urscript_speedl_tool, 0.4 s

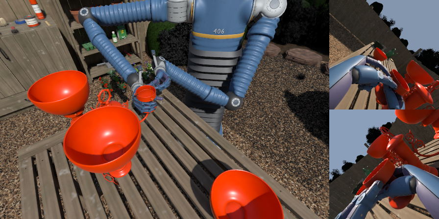R -57 495 544, 83 0 -56, -56 -1 -83, 24, tips 19 7 146, 23 51 141, 6 43 138, -10 55 136. L -71 461 612, -52 0 -85, -85 -4 52, 7, tips 23 -22 145, 23 -58 142, 5 -31 67, -8 -29 61. Camera 651, -2 70 71, 100 3 0

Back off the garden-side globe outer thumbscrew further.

speedl(in_tool([0.000, 0.000, 0.001, 0.00, 0.00, 0.00]), a=5) # right
rq_move(234) # right
set_thumb([0.000, 0.000, 0.000]) # right
set_index([0.000, 0.000, 0.000]) # right
set_middle([0.000, 0.000, 0.000]) # right
set_ring([0.000, 0.000, 0.000]) # right
speedl(in_tool([0.005, -0.011, -0.006, 0.00, -0.23, 1.80]), a=5) # left
rq_move(233) # left
set_thumb([0.000, 0.000, 0.000]) # left
set_index([-0.003, -0.012, 0.001]) # left
set_middle([0.000, 0.000, 0.000]) # left
set_ring([0.000, 0.000, 0.000]) # left
